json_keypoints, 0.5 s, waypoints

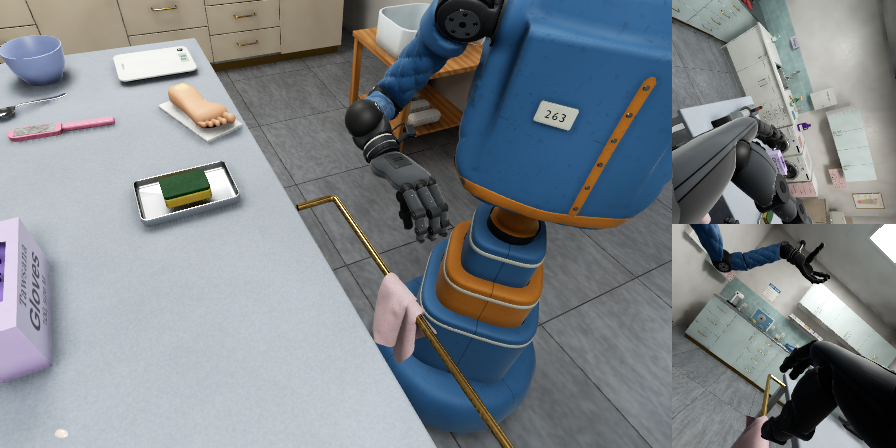R 355 -223 989, 40 41 -82, 58 58 57, 70, tips 17 3 124, 27 90 125, 6 90 124, -16 90 121. L 522 55 1387, -21 -97 16, -88 26 39, 96, tips 17 13 122, 29 -106 123, 6 -107 125, -18 -107 121. Camera 896 -223 1514, -67 -19 -72, -33 94 5
{"right": {"points": [307.3, -272.3, 1087.4, 328.9, -249.7, 963.1, 381.1, -197.2, 1014.3], "thumb": [16.9, 3.3, 123.7], "index": [27.5, 89.7, 124.9], "middle": [5.6, 90.0, 124.4], "ring": [-16.5, 90.2, 121.0]}, "left": {"points": [546.7, 171.3, 1368.2, 470.5, 70.3, 1410.1, 572.9, 40.7, 1364.5], "thumb": [16.8, 12.6, 122.0], "index": [29.1, -106.0, 123.5], "middle": [5.6, -106.9, 124.6], "ring": [-18.0, -107.0, 121.0]}}

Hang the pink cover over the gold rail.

{"done": true}
